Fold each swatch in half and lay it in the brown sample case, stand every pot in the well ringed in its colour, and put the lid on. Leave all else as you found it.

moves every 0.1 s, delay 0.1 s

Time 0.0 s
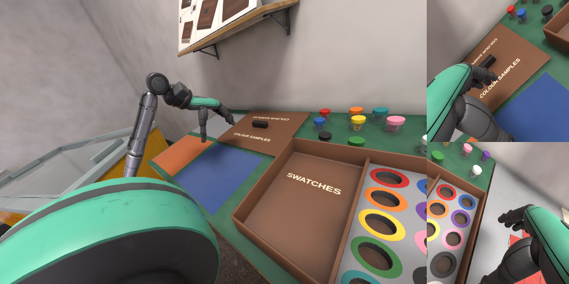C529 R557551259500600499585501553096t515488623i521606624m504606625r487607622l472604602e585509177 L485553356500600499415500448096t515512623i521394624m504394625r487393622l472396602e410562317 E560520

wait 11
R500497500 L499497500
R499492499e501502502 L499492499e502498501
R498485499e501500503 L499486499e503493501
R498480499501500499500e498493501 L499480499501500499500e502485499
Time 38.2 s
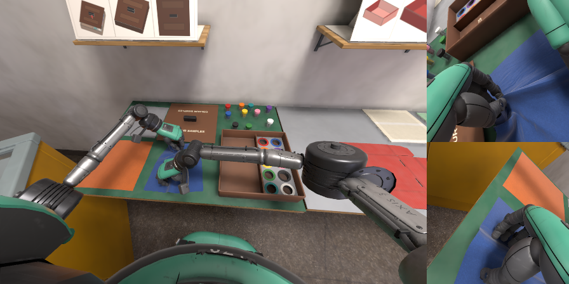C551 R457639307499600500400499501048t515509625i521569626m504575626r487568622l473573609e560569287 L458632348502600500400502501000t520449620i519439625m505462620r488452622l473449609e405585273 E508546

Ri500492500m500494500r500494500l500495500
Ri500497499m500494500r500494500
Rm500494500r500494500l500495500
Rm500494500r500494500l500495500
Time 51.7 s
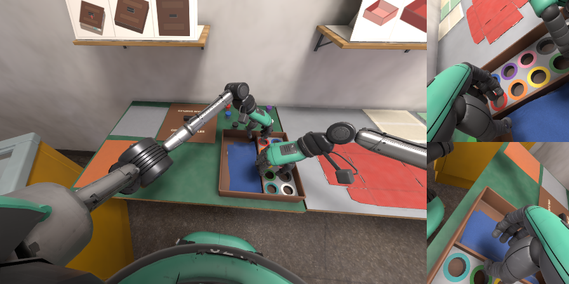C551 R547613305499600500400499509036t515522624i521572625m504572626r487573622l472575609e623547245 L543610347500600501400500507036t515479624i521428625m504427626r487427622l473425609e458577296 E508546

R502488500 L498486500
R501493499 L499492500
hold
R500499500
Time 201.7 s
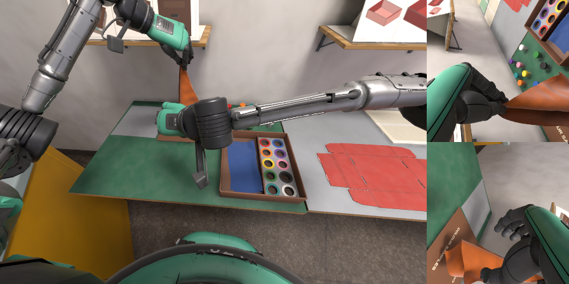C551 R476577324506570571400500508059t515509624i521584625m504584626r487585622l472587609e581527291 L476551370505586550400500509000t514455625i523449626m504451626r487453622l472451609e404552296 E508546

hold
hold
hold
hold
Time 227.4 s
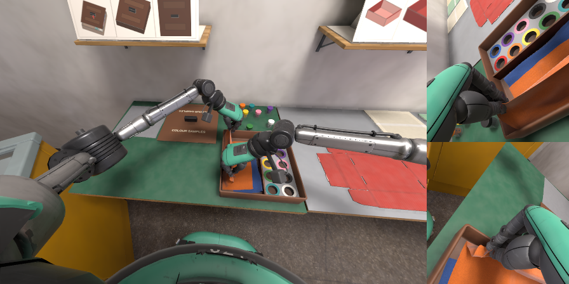C551 R514616307500600500400500508000t513542624i523547625m504551627r487547621l473549609e610546270 L518611356501599514400500509000t514455625i523449626m504451627r487453622l472451609e430570300 E508546

R509514500 L512515500
R510513500 L514514499
R512512500 L515513499
R512511500 L514512499
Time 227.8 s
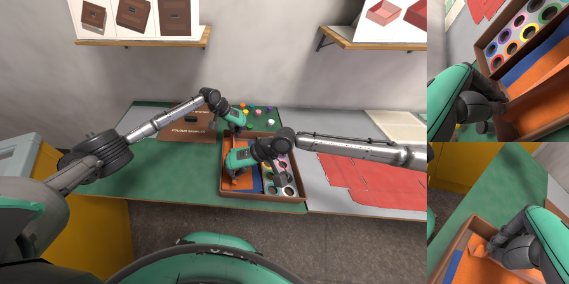C551 R517622307500600500400500508000t513542624i523547625m504551627r487547621l473549609e611549268 L523618356501599517400500509000t514455625i523449626m504451627r487453622l472451609e434572299 E508546

R511510500 L513511499
R510509499e503499496 L513509499
R510508499 L512508499
R510507500 L512507499
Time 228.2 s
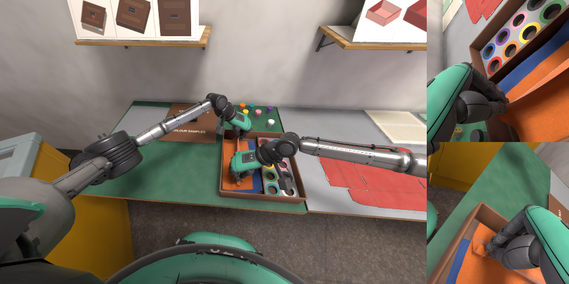C551 R522627307500600500400500508000t513542624i523547625m504551627r487547621l473549609e612550265 L529622356501599516400500509000t514455625i523449626m504451627r487453622l472451609e439574299 E508546

R509506500 L511506499501500500500
R508505499 L510505499
R506503499 L507503500
hold
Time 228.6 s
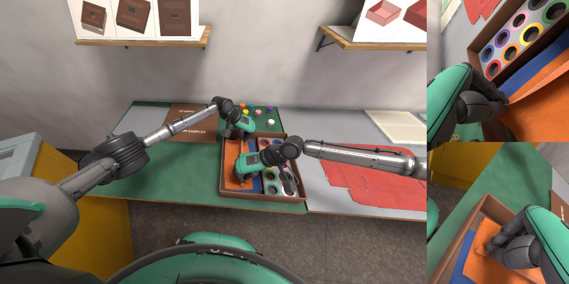C551 R526630306500600500400500508000t513542624i523547625m504551627r487547621l473549609e614550263 L534625355501599517400499509000t514455625i523449626m504451627r487453622l472451609e444574299 E508546

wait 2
R500500500
hold
L499500500
hold
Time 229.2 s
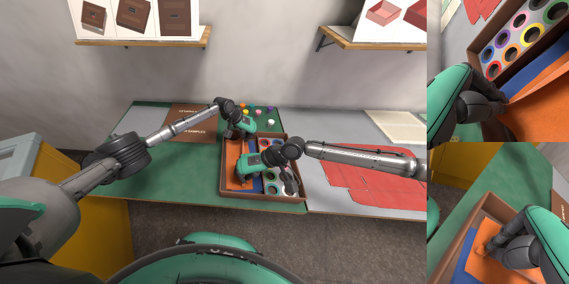C551 R526630306500600500400500508000t513542624i523547625m504551627r487547621l473549609e614550263 L534625355501598517400500509000t514455625i523449626m504451627r487453622l472451609e445574299 E508546

hold
hold
R496495500 L495495500
R492491500 L490491501
R490489500 L487488501
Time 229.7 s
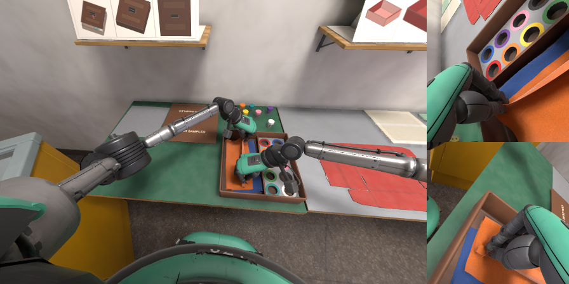C551 R526630306500600500400500508000t513542624i523547625m504551627r487547621l473549609e614550263 L533625355501598517400500509000t514455625i523449626m504451627r487453622l472451609e444574299 E508546

R490489500 L486488501
R491490500 L487488501
R490490500 L487488501
R490490500 L487488500
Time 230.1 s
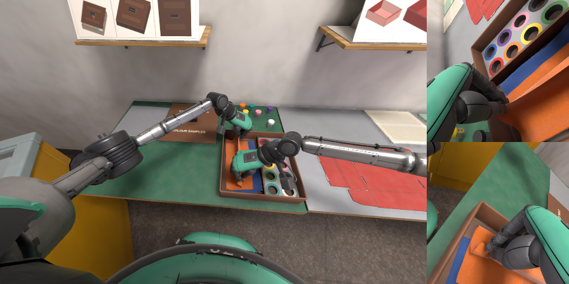C551 R522625307500600500400500508000t513542624i523547625m504551627r487547621l473549609e613549265 L528620356501598517400500509000t514455625i523449626m504451627r487453622l472451609e438573299 E508546

R489490500 L487487501
R489490500 L487486501
R489490500 L487486501e487493502
R489489500 L487486500
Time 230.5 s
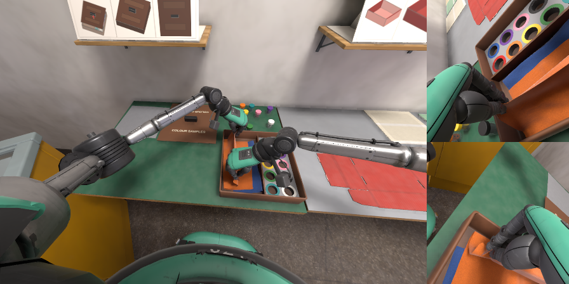C551 R518621307500600500400500508000t513542624i523547625m504551627r487547621l472549609e611548267 L523615356501598517400500509000t514455625i523449626m504451627r487453622l472451609e433572300 E508546

R489489500 L487486500
R489491500 L487486501
R488493499 L487489501
R488496500e493496509 L486494501
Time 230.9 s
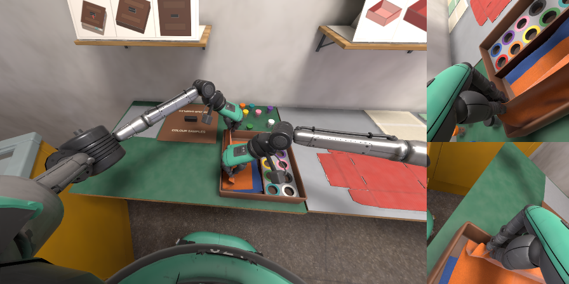C551 R513617307500600500400500508000t513542624i523547625m504551627r487547621l472549609e609547270 L517610356501598517400500509000t514455625i523449626m504451627r487453622l472451609e428570300 E508546

R488499501 L486499501
R487503501 L486506501
R487507501 L487511501
R490509500 L492513500
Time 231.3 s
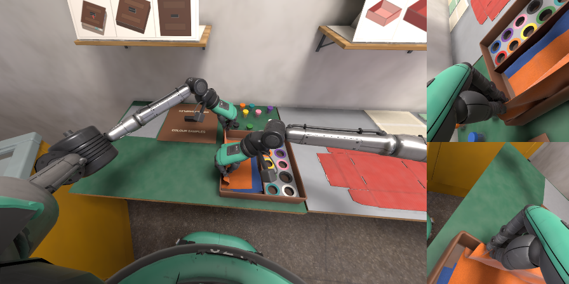C551 R508617307500600500400500508000t513542624i523547625m504551627r487547621l472549609e606546274 L512609356501598517400500509000t514455625i523449626m504451627r487453622l472451609e424570299 E508546

R495509500 L498513500
R502509500 L506512500
R508509500 L512512500
R512509500 L516511499
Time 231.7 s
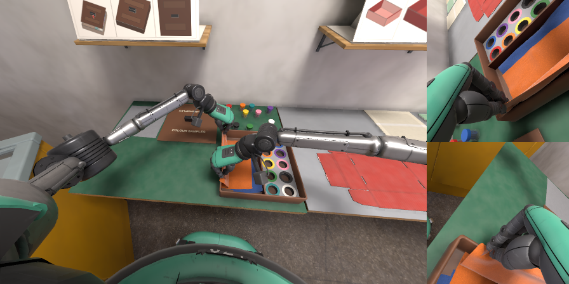C551 R506620307500600500400500508000t513542624i523547625m504551627r487547621l472549609e604548275 L511614357501598517400500509000t514455625i523449626m504451627r487453622l472451609e424571297 E508546

R513509499 L517511499
R513509499 L516510499
R512509499 L515510499
R511509500 L515510499
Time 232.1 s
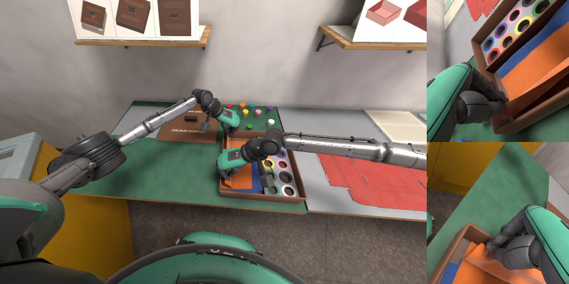C551 R512625307500600500400500508000t513542624i523547625m504551627r487547621l472549609e607550272 L518619356501599517400500509000t514455625i523449626m504451627r487453622l472451609e431573298 E508546

R511508500 L514510499
R511508500 L514510499
R511508499 L514510499
R511509499 L515510499
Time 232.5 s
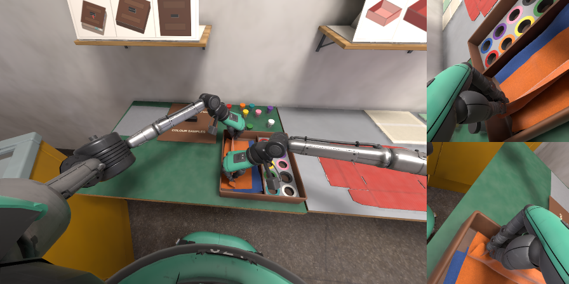C551 R515628307500600500400500508000t513542624i523547625m504551627r487547621l472549609e608551270 L523623356501599517400500509000t514455625i523449626m504451627r487453622l472451609e435574298 E508546

R511508500 L514508499
L508505499
R502501500 L503501500
hold
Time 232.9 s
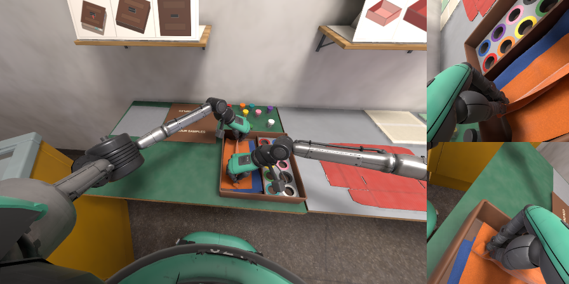C551 R519631307500600500400500508000t513542624i523547625m504551627r487547621l472549609e610552267 L528626356501599517400500509000t514455625i523449626m504451627r487453622l472451609e440575299 E508546

hold
hold
R504500499 L503501499
R507501499 L506502498
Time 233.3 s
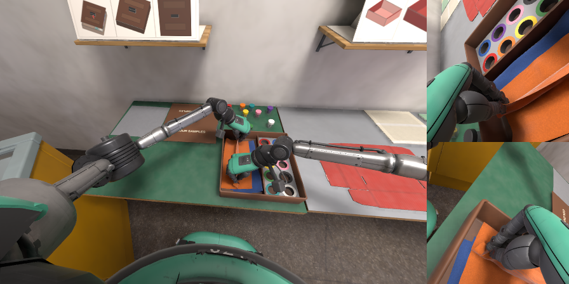C551 R519631307500600500400500508000t513542624i523547625m504551627r487547621l472549609e610552267 L528626356501598517400500509000t514455625i523449626m504451627r487453622l472451609e440575299 E508546

R511501499e505496495 L509502497
R512501499 L510502497
R513501498 L511502497
R513502498 L510502498
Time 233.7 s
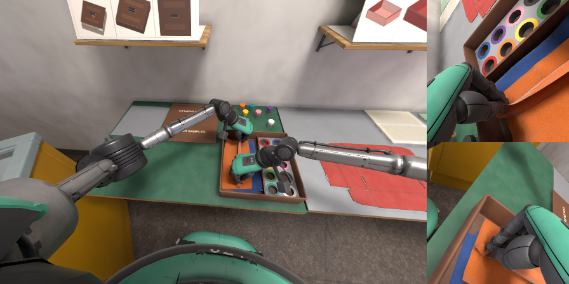C551 R523631307500600500400499508000t513542624i523547625m504551627r487547621l472549609e612551265 L531627355501598517400500509000t514455625i523449626m504451627r487453622l472451609e442575299 E508546

R512502499 L510501498
R510501499 L508501498
hold
L501500499
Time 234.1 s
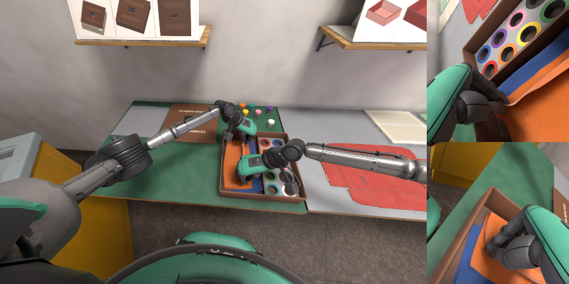C551 R528632306500600500400500508000t513542624i523547625m504551627r487547621l472549609e614551262 L535628354501599517400500509000t514455625i523449626m504451627r487453622l472451609e445575299 E508546

hold
R500500500
Lt503479492
Rt503512495i498497498m500497497r500504501l499504501 Lt502487495i497508497m500502497r500496500l499496501
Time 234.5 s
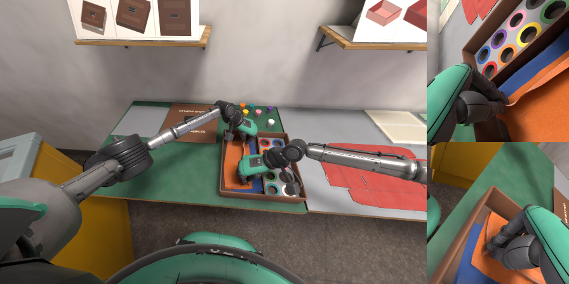C551 R528632306500600500400500508000t513542624i523547625m504551627r487547621l472549609e614551262 L536628354501598517400500509000t514455625i523449626m504451627r487453622l472451609e446575298 E508546

Rt502497499i499508501m499508499r500508500l499510501 Lt501504499i498494501m500491499r500488501l499491501
Rt502487500i500516501m500511498r499520502l500516500 Lt501515499i499491499m500484500r500485501l500485500
Rt503486501i500519502m500513499r500515501 Lt502517500i499488499m500486500r501491499l500488500
Rt502488501i499515500m500508500r500509500l501506499 Lt501515499i499488498m500491499r500492499l501494499
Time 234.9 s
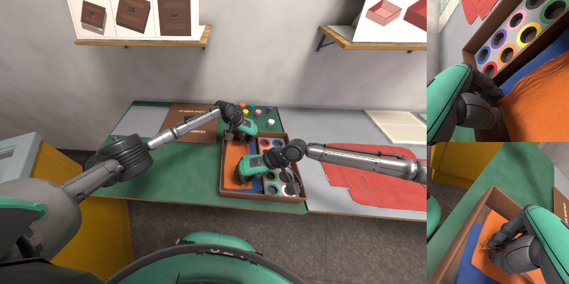C551 R528632306500600500400500508013t515532624i522559626m504562625r487564623l472563610e614551262 L535628354501598517400500509012t515466624i522441625m504437626r487439622l472437610e446575298 E508546

Rt500495500i499507499r501502499l500504500 Lt500506500i499493500m500497499l501495499
Rt500499500i499501499l500503500 Li500498500r500496500
hold
hold
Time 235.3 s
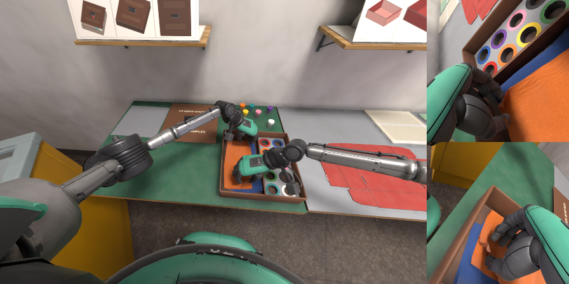C551 R528632306500600500400500508023t515528625i521566625m504565625r488566622l472568609e614551262 L535628354501598517400500509023t515472624i521434625m504434625r488435621l473433609e446575298 E508546

R501499500 L501499500
R507497499 L508497498
R513495499 L514493497
R515490499 L511486497
R513485499 L503479498e497491505
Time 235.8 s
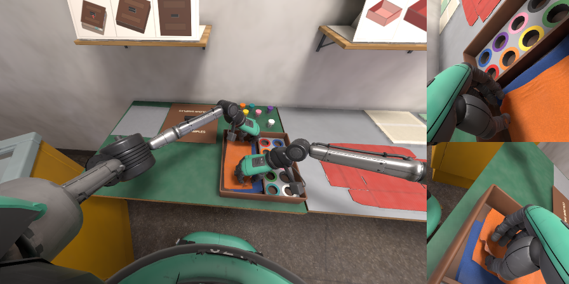C551 R531631306500600500400500508022t515528625i521566625m504565625r488566622l472568609e616550260 L538627353501598517400500509023t515472624i521435625m504434625r488434621l473432609e448575299 E508546

R511478500 L497471499e491489507
R510473501t500499500i500501500m500501500r500502500l500501500 L494467499499499499500t500501500i500499500m500499500r500498500l500498500
R511471501500503500500 L492467499498497498500
R513472502500505502500t500498500i500502500m500502500r500502500l500502500 L490470498498494497500t500502500i500498500m500498500r500498500l500498500
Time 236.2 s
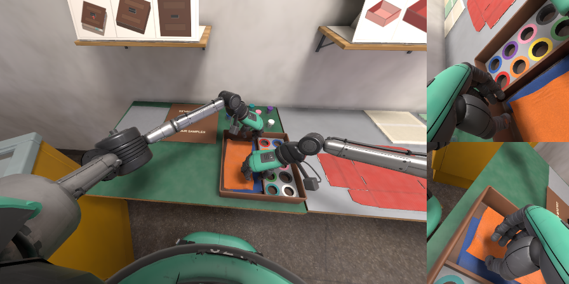C551 R536623306499600500400499508023t515528625i521566625m504565625r488566622l472568609e619546255 L538617353501599517400500508023t515472624i521434625m504434625r488434621l473432609e445571301 E508546

R514473502500508503500m500502500l500502500 L485472498497491496500
R516474503501510504500t500498500i500502500m500502500r500502500l500502500 L480472499496490495500t500502500i500497500m500497500r500498500l500498500
R516474503501511504500t500498500i500502500m500502500l500502500 L475473499496490495500t500502500
R516476504501511504500m500502500r500502500l500502500 L472475498496490495500t500503500i500497500m500497500r500497500l500497500
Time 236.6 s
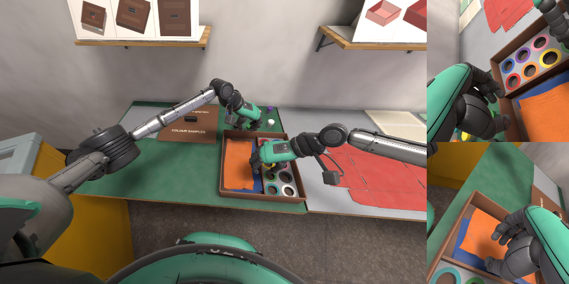C551 R541612307496600501402496519027t515526625i521568625m504568625r488568622l472570609e623542247 L532605352505599514400505497027t515474624i521432625m504432625r488432621l473430609e436570301 E508546

R516477504501511504500t500498500i500502500m500502500r500502500l500502500 L468477498496490496500t500502500
R516479504501510504500t500498500m500502500l500502500 L466479498496490496500t500503500i500498500m500498500r500497500l500497500
R515480505501510504500t500497500i500502500m500502500r500502500l500502500 L464482498497491496500t500502500
R514483505501509504500l500502500 L463485498497492496500t500503500i500498500m500498500r500498500l500498500
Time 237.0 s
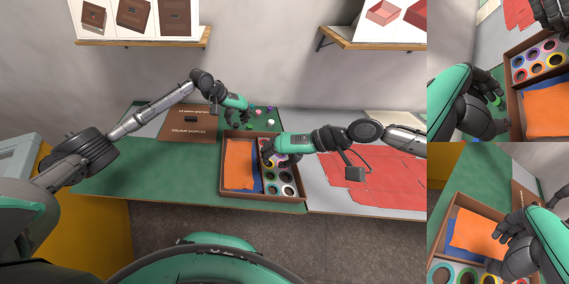C551 R548603309491599504406490534031t515524625i521570625m504570625r488571622l472573609e626539237 L520595351510599510402511482033t515477624i521429625m504429625r488429621l473427609e424570298 E508546

R513485505501509503500t500497500i500502500m500502500r500502500l500502500 L464488499497492496500e468495487
R513487505501508503500i500502500m500502500l500502500 L466490499497493497500t500503500i500497500m500497500r500498500l500498500
R511490504501507503500t500498500i500503500m500503500r500503500l500503500 L469492499497494498500t500502500
R509492503501505502500l500502500 L474495498498495498500t500501500
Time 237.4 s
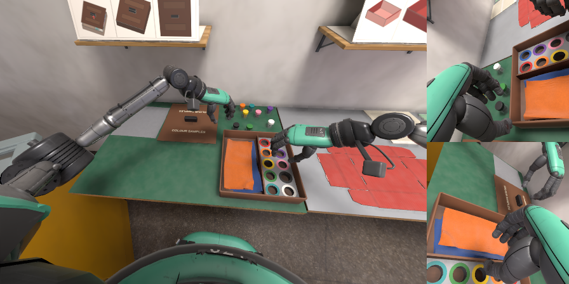C551 R553596311486599507412485545036t515521625i521572625m504572626r488573622l472575609e627537231 L506590350514599508406516471038t515480624i521427625m504427625r488426621l473425609e410569293 E508546

R506495502500503501500 L484497499
hold
hold
hold
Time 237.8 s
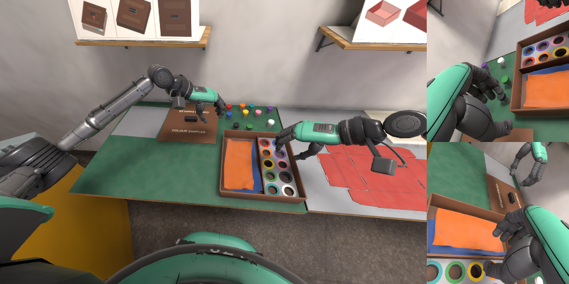C551 R556594312485598508415483549040t515520625i521574625m504575626r488575622l472577609e628537229 L498589350516598506407517466040t515481624i521425625m504425625r488425622l473424609e405568289 E508546

hold
L492501502499497500500t500503500i500498500m500498500r500497500l500497500
L485502505499494500500i500497500m500497500l500496500
L479503507500492500500t500505500i500496500m500496500r500495500l500495500
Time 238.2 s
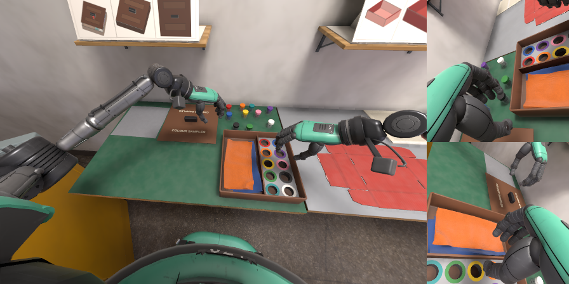C551 R556594312485598508415483549040t515520625i521574625m504575626r488575622l472577609e627537229 L498589350516599506408517465041t515481624i521425625m504425625r488425622l473423609e404568289 E508546

L478504507500492501500t500502500i500498500m500498500r500498500l500498500
L475504508499491501500t500505500i500496500m500496500r500495500l500496500
L474504509499490501500t500502500i500498500m500498500r500498500l500498500
L472505510499489501500t500506500i500494500m500495500r500495500l500497500
